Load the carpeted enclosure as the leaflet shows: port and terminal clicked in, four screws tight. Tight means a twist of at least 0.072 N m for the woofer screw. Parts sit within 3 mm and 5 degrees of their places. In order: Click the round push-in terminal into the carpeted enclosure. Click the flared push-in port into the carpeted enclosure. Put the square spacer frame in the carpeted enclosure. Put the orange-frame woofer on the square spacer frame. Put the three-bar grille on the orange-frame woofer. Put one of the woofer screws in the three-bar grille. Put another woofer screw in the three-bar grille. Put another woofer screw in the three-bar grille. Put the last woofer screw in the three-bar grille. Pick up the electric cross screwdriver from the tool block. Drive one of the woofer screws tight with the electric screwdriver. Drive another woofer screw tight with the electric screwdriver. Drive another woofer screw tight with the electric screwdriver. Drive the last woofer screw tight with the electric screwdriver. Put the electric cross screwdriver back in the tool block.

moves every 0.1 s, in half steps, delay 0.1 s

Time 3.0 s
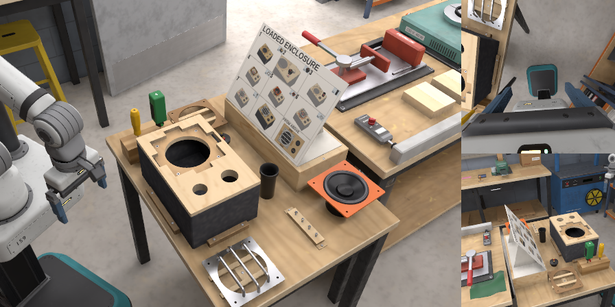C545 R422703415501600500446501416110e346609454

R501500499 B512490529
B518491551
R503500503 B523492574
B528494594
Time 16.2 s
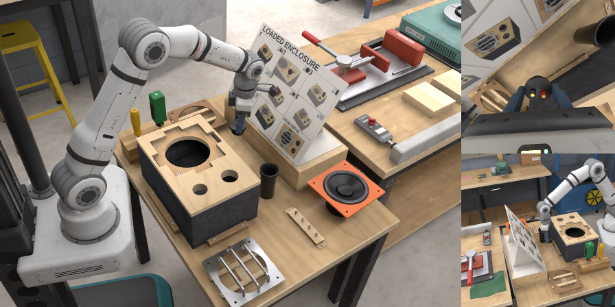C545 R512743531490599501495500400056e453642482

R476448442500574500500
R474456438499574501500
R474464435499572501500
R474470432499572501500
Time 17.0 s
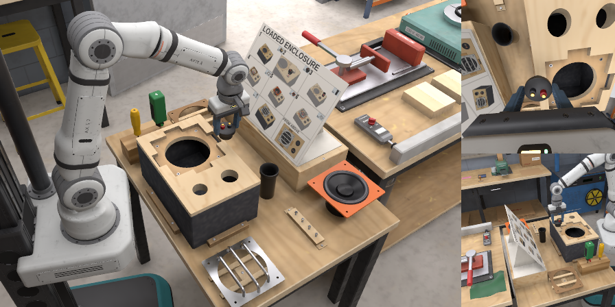C545 R501727505496599510411501455056e431628461

R470494422500572500500
R470494420500572500500
R467492414500572500500
R464492408499572501500
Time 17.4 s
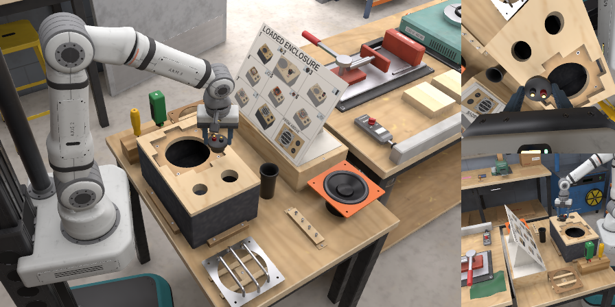C545 R495726489501599512400500506056e419625453

R461498403497570500500
R461504403497564500500
R467522414499552501500
R474538435499538501500
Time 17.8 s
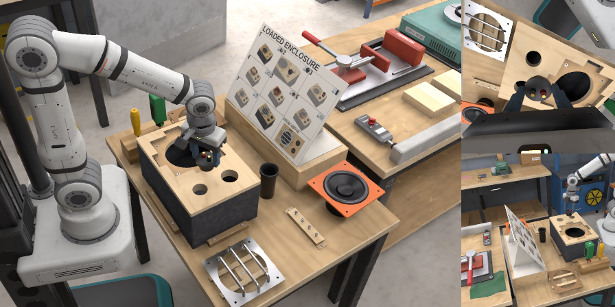C545 R488726470506599510415500553056e405624448

R487540465497520500500
R496530487
R500516497500502500500
hold
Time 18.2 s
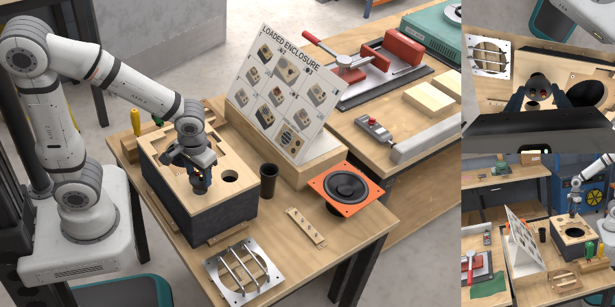C545 R484733461508599508426500568056e403624448

R500498500500500500500
R500498500
hold
hold
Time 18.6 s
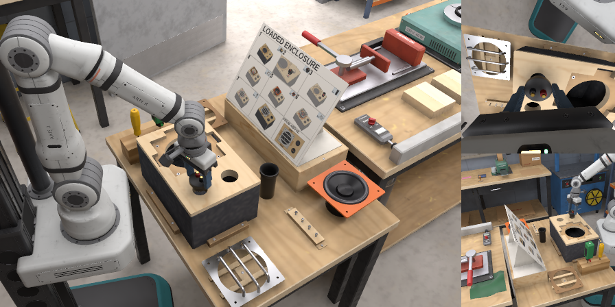C545 R484734461507599508427500568056e404624448

R500508500
R499516501499498499500
R501522501
R500524500
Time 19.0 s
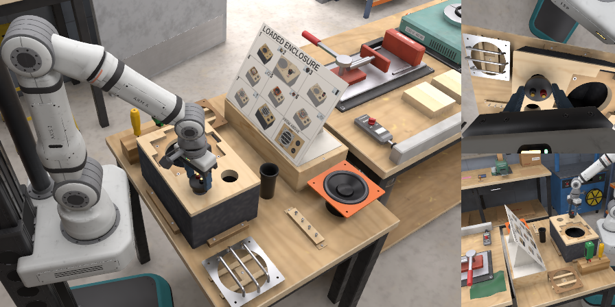C545 R484736461508599508426501567056e405624448

R500524500
R500524500
R500522500
R500520500
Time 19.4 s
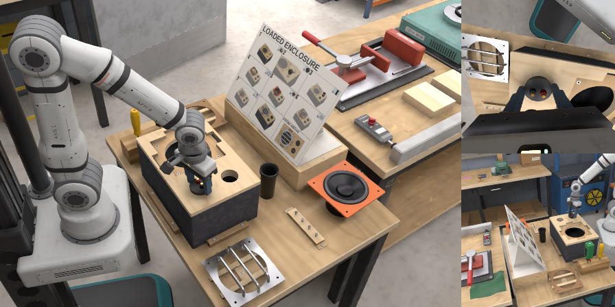C545 R484741461508599508426501567056e409624449

R500514500
R500516500
R500520500
R500522500
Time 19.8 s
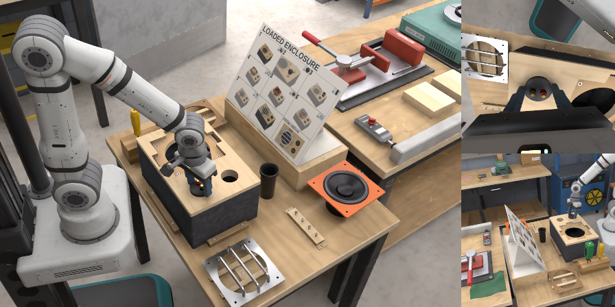C545 R484742461508599508426501567056e410624449

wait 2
R500516500
R500508500
R500500500
R500496500
